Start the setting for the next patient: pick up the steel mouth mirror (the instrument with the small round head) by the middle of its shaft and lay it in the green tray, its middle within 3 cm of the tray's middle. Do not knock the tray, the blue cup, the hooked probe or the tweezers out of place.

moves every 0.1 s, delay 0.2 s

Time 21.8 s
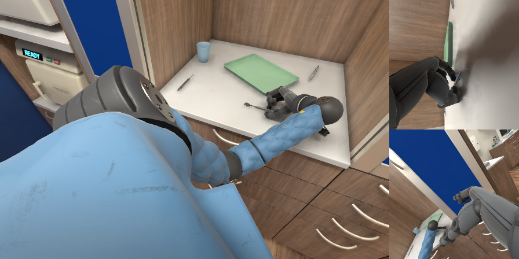C547 R613555263450521584585495552096t517487622i529606624m506607625r482607621e577595162 L562616384437571532470516406004t517469608i525441609m506456575r487459567e516606317

Lt500496500i499505500
Lt501499499i500502499
Lt501497498i500503497m500500497r500500498
Li500504497r500500497
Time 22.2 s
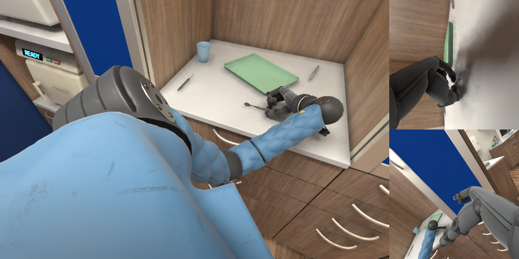C547 R613555263450521584585495552096t517487622i529606624m506607625r482607621e577595162 L562616384437571532470516406000t517466608i525445610m506456575r487459567e516606317

Lt501495498i500505497m500500497
Lm500500497r500500497
Lm500500497r500500497
Lm500500497
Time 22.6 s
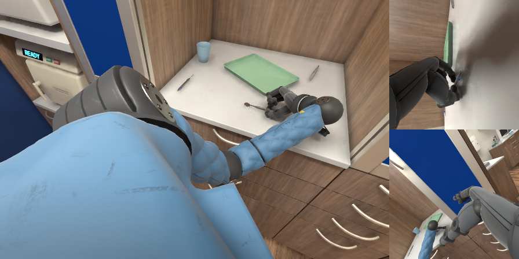C547 R613555263450521584585495552096t517487622i529606624m506607625r482607621e577595162 L562616384437571532471516406000t517466607i525445609m506456572r487459564e516606316

Lm500500497r500500497
L499498499
L499494500m500500497r500499497
L500488502500501500500t501497499i500504499m500500497
